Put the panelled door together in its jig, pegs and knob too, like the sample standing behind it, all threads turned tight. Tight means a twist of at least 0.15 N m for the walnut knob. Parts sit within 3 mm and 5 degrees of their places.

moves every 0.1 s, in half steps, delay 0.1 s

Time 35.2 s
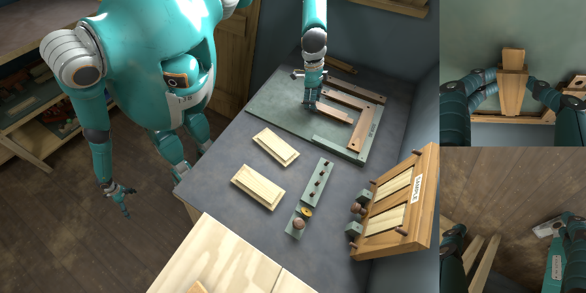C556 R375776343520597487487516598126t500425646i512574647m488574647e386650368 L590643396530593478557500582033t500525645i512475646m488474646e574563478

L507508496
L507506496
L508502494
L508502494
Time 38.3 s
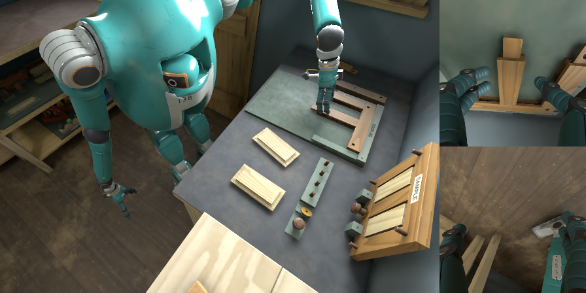C556 R375776343520597487487516598126t500425646i512574647m488574647e386650368 L599637392531593479551503586061t500539645i512461646m488462646e575564476

L537498554489436517500
L537502554488434519500
L537504554488436516500
L537502554489436515500
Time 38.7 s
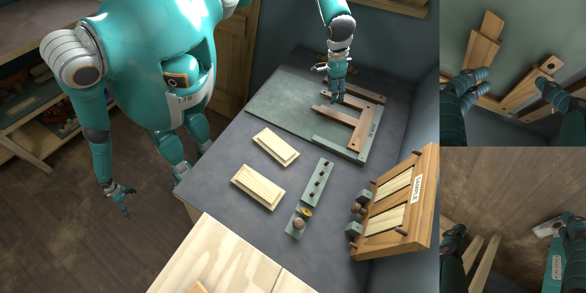C556 R375776343520597487487516598126t500425646i512574647m488574647e386650368 L608636405527595485498516599062t500540645i512461646m488461646e571560482

L537502554491434516500
L537502554492434514500
L537502554492434512500
L536502555493434510500
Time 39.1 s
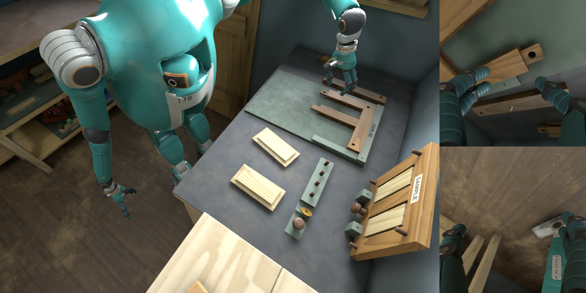C556 R375776343520597487487516598126t500425646i512574647m488574647e386650368 L615637415523597490456520587062t500540645i512461646m488461646e570559484

L534502554495434511500e497492503
L536502553496434510500
L539502552495434509500
L536504553495432509500
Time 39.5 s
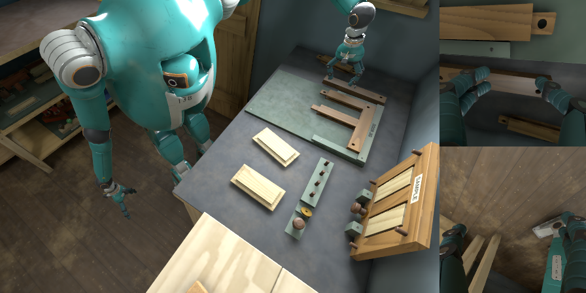C556 R375776343520597487487516598126t500425646i512574647m488574647e386650368 L623637427518598495418518554062t500540645i512461646m488461646e569557485

L533502550496432507500
L530502544497434506500
L528502540499434504500
L527502536500432503500
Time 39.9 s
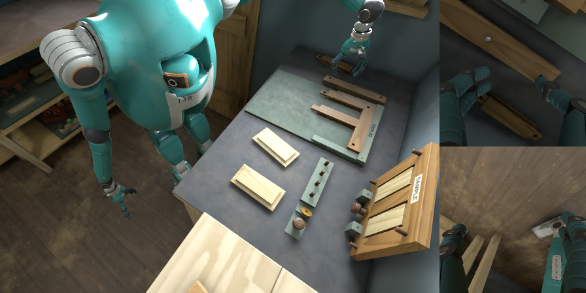C556 R375776343520597487487516598126t500425646i512574647m488574647e386650368 L631638438514599500401514506062t500540645i512461646m488461646e569558485

L524502536500432503500
L525502537500432503500
L527504539501434501500
L531506543501442501500
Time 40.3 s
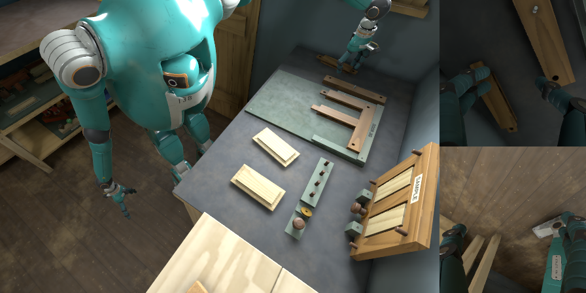C556 R375776343520597487487516598126t500425646i512574647m488574647e386650368 L637638447509599506414511450062t500540645i512461646m488461646e571562482

L534508548501454501500e512512481
L530512547500474500500
L525510537
L512506522
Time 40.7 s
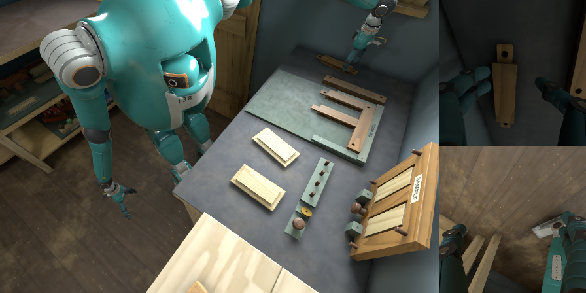C556 R375776343520597487487516598126t500425646i512574647m488574647e386650369 L644640457506599508431510428062t500540645i512461646m488461646e573565480

L504502507500500500500
hold
hold
L501510499501500499500t500496500i500504500m500504500
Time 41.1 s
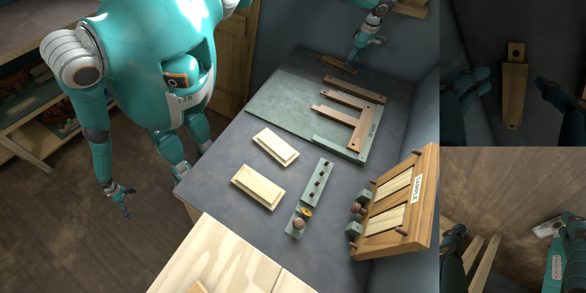C556 R375776343520597487487516598126t500425646i512574647m488574647e386650369 L645641459506600508431510428062t500540645i512461646m488461646e573565479

L500518497t500495500i500505500m500505500
L500524497503498500500t500495500i500505500m500505500
L501522499t500495500i500505500m500505500
L500520500501500499500t500495500i500505500m500505500
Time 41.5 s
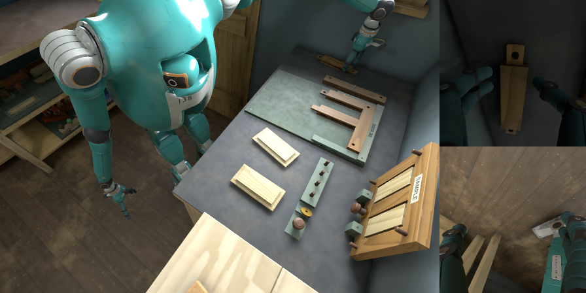C556 R375776343520597487487516598126t500425646i512574647m488574647e386650369 L645645458506599509432511428053t500535645i512466646m488466646e574567478

L500516500t500495500i500505500m500505500
Lt500496500i500505500m500505500
Lt500496500i500505500m500505500
Lt500496500i500505500m500505500
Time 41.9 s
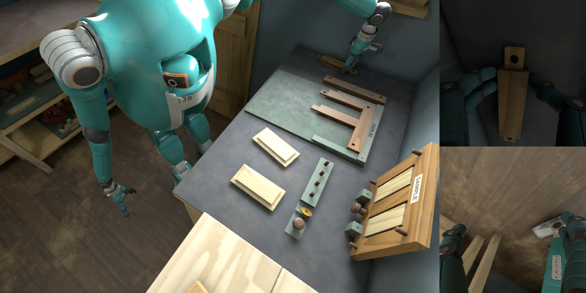C556 R375776343520597487487516598126t500425646i512574647m488574647e386650369 L645647458507599510432512428043t500531645i512471646m488471647e574568478

Lt500496500i500505500m500505500
Lt500501500i500505500m500501500
Lt500490497i500507498m500507498
Lt500478493i500515495m500516495
Lt500469487i500521492m500522492
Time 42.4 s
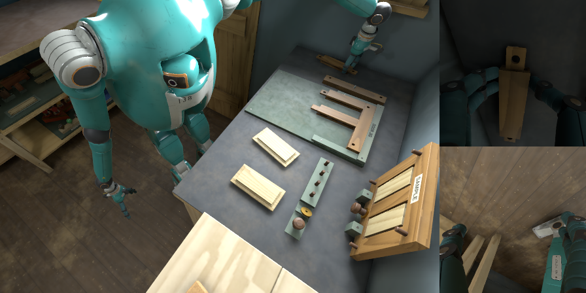C556 R375776343520597487487516598126t500425646i512574647m488574647e386650369 L645647458507599510432512428037t500529645i512475647m488475647e574568478

Lt500471488
Lt500471488i500523492m500523492
L500496500
L500476500
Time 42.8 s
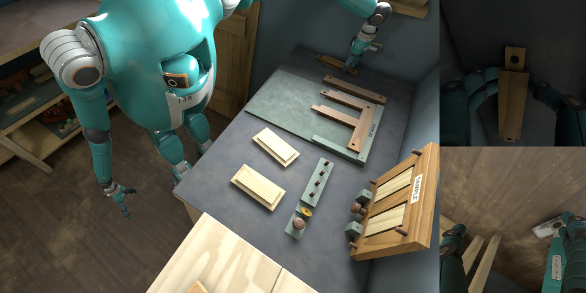C556 R375776343520597487487516598126t500425646i512574647m488574647e386650369 L645647458507599510432512428033t500526645i512476646m488475646e574568478

L499452499500502500500
L491434489499512501500
L479430475500526503500
L463454457500544506500
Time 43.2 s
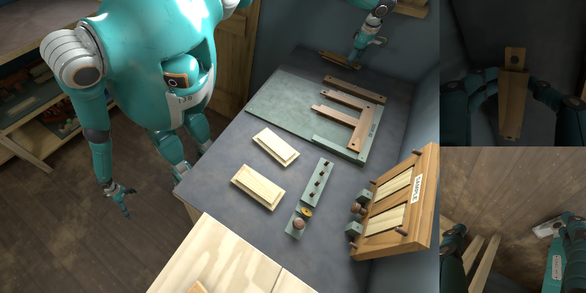C556 R375776343520597487487516598126t500425646i512574647m488574647e386650369 L644639457507599509429511430033t500526645i512476646m488475646e573564480

L451486444500558508500
L448502435500564508500
L448502435499566507500
L445502435499566507500
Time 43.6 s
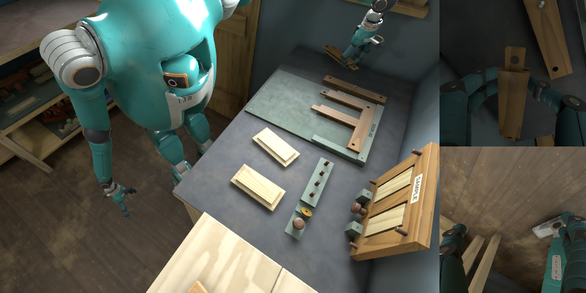C556 R375776343520597487487516598126t500425646i512574647m488574647e386650369 L635633446506600507407508464033t500526645i512476646m488475646e571559483

L445502435499566507500
L448500435499566507500
L448502435497566506500e505494489
L447502437496564504500e507494487
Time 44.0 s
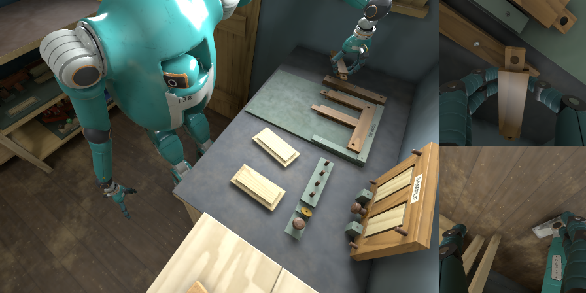C556 R375776343520597487487516598126t500425646i512574647m488574647e386650368 L621633430504600504402503519033t500526645i512476646m488475646e571559482

L447500437497564503500e505504491
L447504437497566503500e509512487
L448500435496566504500e511508483
L448500435496566504500
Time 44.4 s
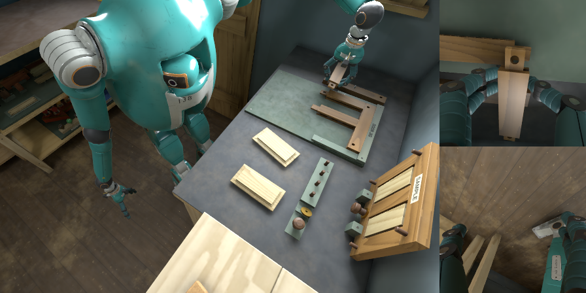C556 R375776343520597487487516598126t500425646i512574647m488574647e386650369 L609634416502600500423502564033t500526645i512476646m488475646e573560479

L448500438496564502500
L450500439496564502500
L453502442496566502500
L457502446494566500500
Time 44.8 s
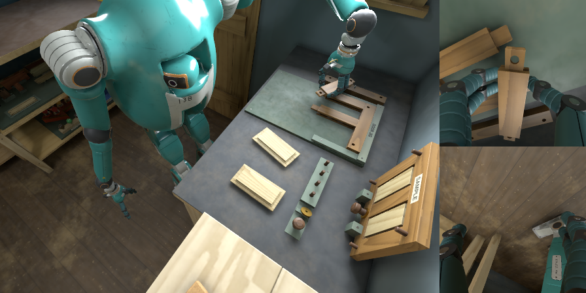C556 R375776343520597487487516598126t500425646i512574647m488574647e386650369 L599634404500600497457503590033t500526645i512476646m488475646e575562475

L459502450494566497500
L459502450494566497500
L459502450494564497500
L460500452494564497500
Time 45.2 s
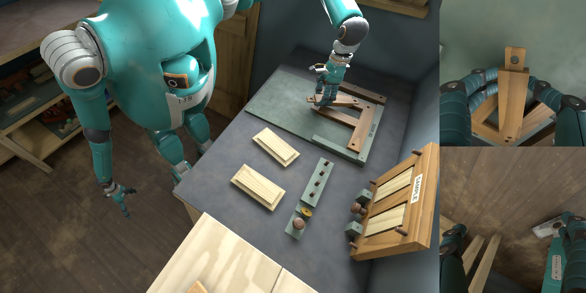C556 R375776343520597487487516598126t500425646i512574647m488574647e386650369 L590635393499600494506507600033t500526645i512476646m488475646e578566469

L460502452494564497500e510510466
L459514448496552499500e511514456
L456526445496536499500
L463530455499518499500
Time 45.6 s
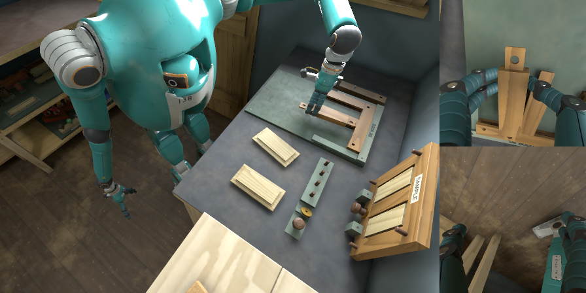C556 R375776343520597487487516598126t500425646i512574647m488574647e386650369 L580637380497600491552510585033t500526645i512476646m488475646e580570458

L474526470500506500500
L487514485
hold
L500500500
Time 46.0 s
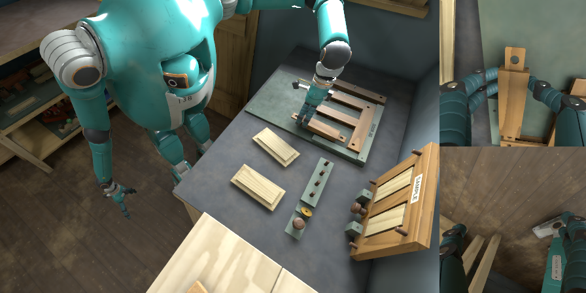C556 R375776343520597487487516598126t500425646i512574647m488574647e386650369 L575641374496599491556510582033t500526645i512476646m488475646e581573454

hold
hold
L500504500497500500500
L500508500496498499500
L501510499496498499500
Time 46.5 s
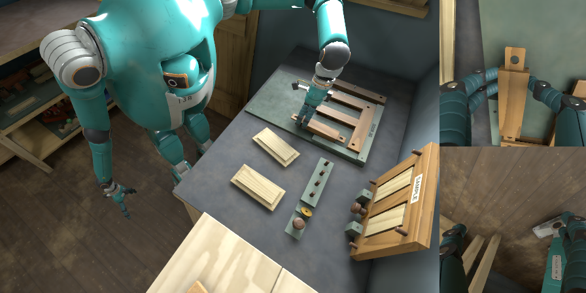C556 R375776343520597487487516598126t500425646i512574647m488574647e386650369 L575642374496599489556511582033t500526645i512476646m488475646e581574455

L503510497
L506508497
L507508496499500499500
L507506496
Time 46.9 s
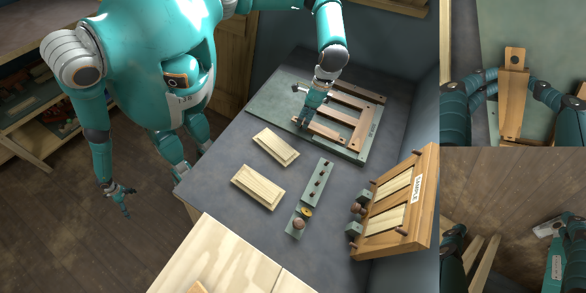C556 R375776343520597487487516598126t500425646i512574647m488574647e386650369 L576644374497599488556512582033t500526645i512476646m488475646e581575455

L507504496
L508500494
L510500493
L510500493
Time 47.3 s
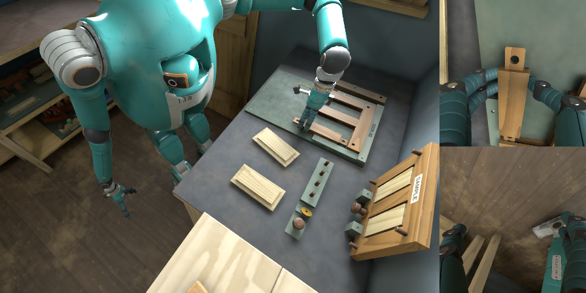C556 R375776343520597487487516598126t500425646i512574647m488574647e386650369 L577645373497599487556512582033t500526645i512476646m488475646e581575454

L508500494
L508500494
L508500494
L508500494
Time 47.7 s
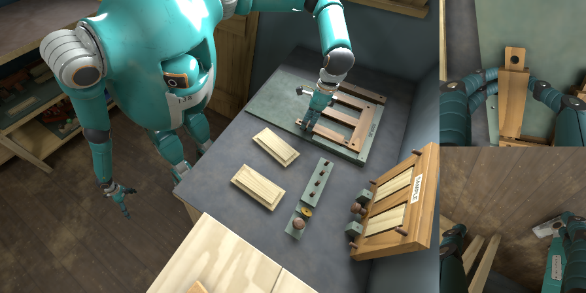C556 R375776343520597487487516598126t500425646i512574647m488574647e386650369 L579645371497599487556512582033t500526645i512476646m488475646e581576452

L508500494
L510500495
L510500495
L507500496
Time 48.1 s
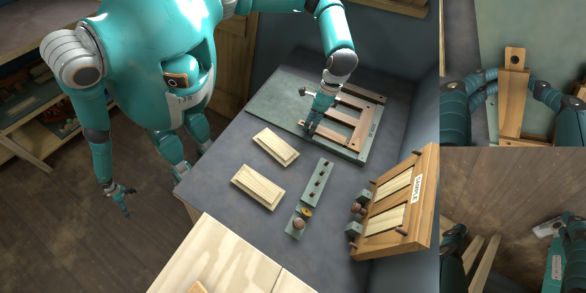C556 R375776343520597487487516598126t500425646i512574647m488574647e386650369 L581645370497599487556512582033t500526645i512476646m488475646e581576451

L504500496
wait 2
Lt500474490i500521493m500521493
Lt500488497i500510498m500510498
L500498500t500501500i500499500m500499500
Lt500502500i500498500m500498500
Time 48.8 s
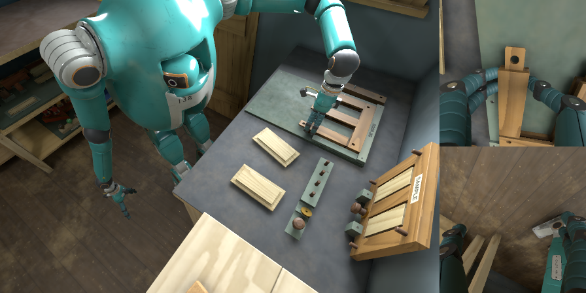C556 R375776343520597487487516598126t500425646i512574647m488574647e386650369 L582645369497599487556512582034t500526645i512475647m488475647e581576450

Lt500502500i500497500m500497500
L500496500t500503500i500497500m500497500
L500480500t500510500i500490500m500491500
L496462499t500518500i500483500m500483500
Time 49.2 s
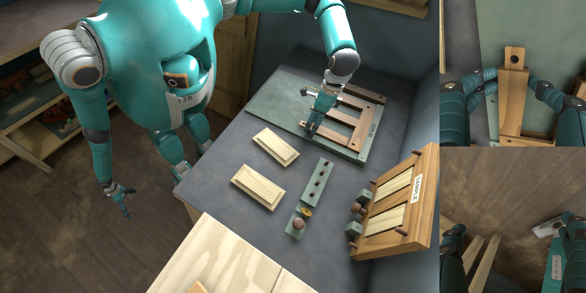C556 R375776343520597487487516598126t500425646i512574647m488574647e386650369 L582644369497599487556512582042t500530645i512471647m488471647e581576451

L476452491504506498500t500523500i500477500m500477500
L450456483507512498500t500519500i500480500m500479500
L427476473508520497500
L413498468511524494500e501500435
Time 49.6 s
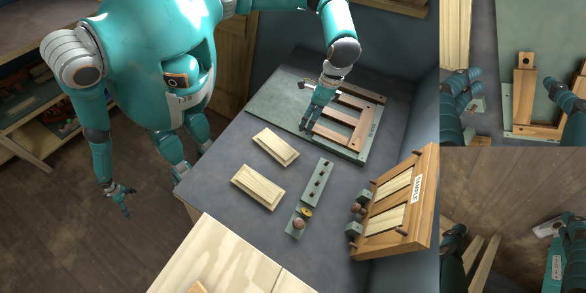C556 R375776343520597487487516598126t500425646i512574647m488574647e386650369 L574634367498599490561509579089t500554645i512448647m488448647e582573448

L405508466513524495500t500502500
L408510466511524497500
L414522469508518497500
L424528473506512497500
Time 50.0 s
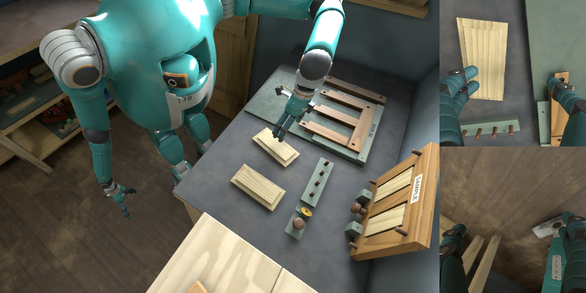C556 R375776343520597487487516598126t500425646i512574647m488574647e386650368 L554636360500600499574501567095t500557645i512445647m488444647e581574432

L443526482
L463520487
L481512494
hold
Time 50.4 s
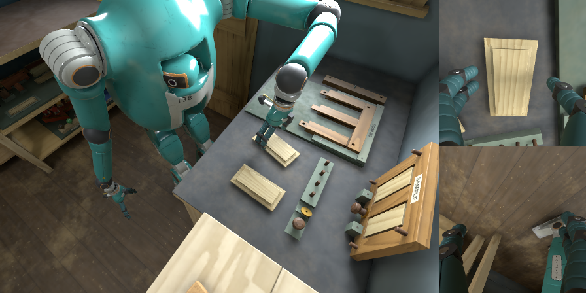C556 R375776343520597487487516598126t500425646i512574647m488574647e386650368 L543642356502600501576498564095t500557645i512445647m488444647e578578422

hold
L500500500
L500502500t500494500i500503500m500503500
L500510500499500501500t500493500i500504500m500504500
L500518500t500495500i500504500m500504500
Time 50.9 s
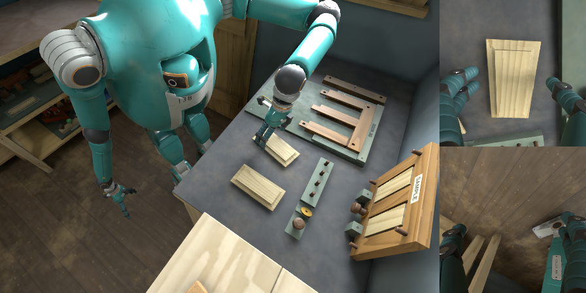C556 R375776343520597487487516598126t500425646i512574647m488574647e386650368 L543642356501600500576499565091t500554645i512446647m488445647e578579421

L500522500i500504500m500504500
L500522500i500504500m500504500
L500520500499500501500t500499500i500504500m500504500
L500516500t500498500i500505500m500504500
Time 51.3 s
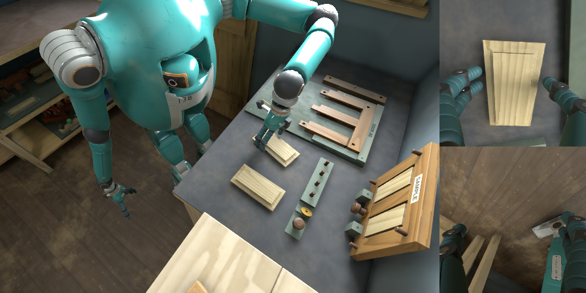C556 R375776343520597487487516598126t500425646i512574647m488574647e386650368 L543647356500600500576500564083t500551645i512451647m488451647e578582422

L500510500t500497500i500505500m500504500
L500504500t500497500i500505500m500505500
Lt500497500i500499500m500505500
Lt500497500i500499500m500505500
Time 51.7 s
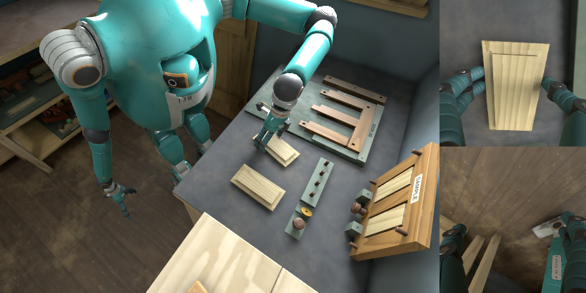C556 R375776343520597487487516598126t500425646i512574647m488574647e386650368 L543648356500600499576500564077t500548645i512455647m488455647e578583422

Lt500501500i500501500m500500499
Lt500489500i500510500m500509500
Lt500477497i500520498m500518498
Lt500468494i500526496m500525497
hold
Lt500467493i500527495m500527495
L500494500
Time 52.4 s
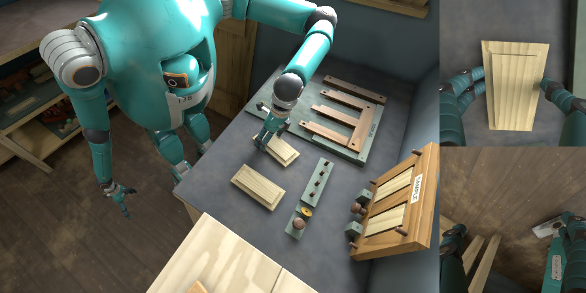C556 R375776343520597487487516598126t500425646i512574647m488574647e386650368 L543648356500600499576500565072t500545645i512456647m488456647e578583422

L500476500
L501456501
L508438515499498499500
L515432533500494500500e514452535
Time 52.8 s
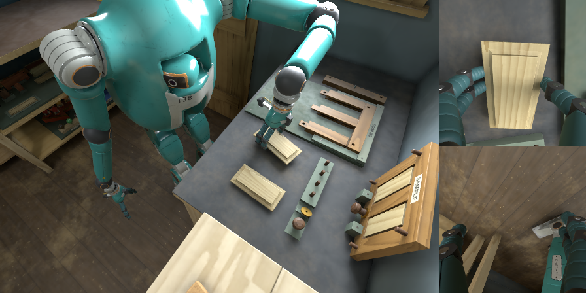C556 R375776343520597487487516598126t500425646i512574647m488574647e386650368 L543642357500600499576500565072t500545645i512457646m488457646e578580422

L528454561501492499500
L537486584501490499500
L540502595501488501500
L540504595501488501500
